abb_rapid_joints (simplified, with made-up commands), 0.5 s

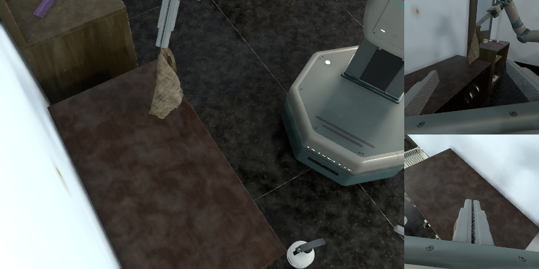R joints 52 70 -8 108 -99 89 9, 614 -507 864, 71 20 -67, 27 -96 0, 2. L joints 47 41 -22 92 -52 73 -42, 630 175 807, 4 -100 -7, -98 -5 21, 128. Torso joints 348. Camera 1133 -57 1664, -40 -25 -88, -55 83 1
T_ROB_R: MoveAbsJ [51.7,70.2,-8.3,107.6,-98.7,89.0,9.0], v10, fine, tool0;
T_ROB_R: g_MoveTo 2.4;
T_ROB_L: MoveAbsJ [47.5,41.3,-21.6,92.1,-51.8,73.0,-42.0], v10, fine, tool0;
T_ROB_L: g_MoveTo 128.0;
Set_torso [347.9];

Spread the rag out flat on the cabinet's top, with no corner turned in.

T_ROB_R: g_MoveTo 4.1;
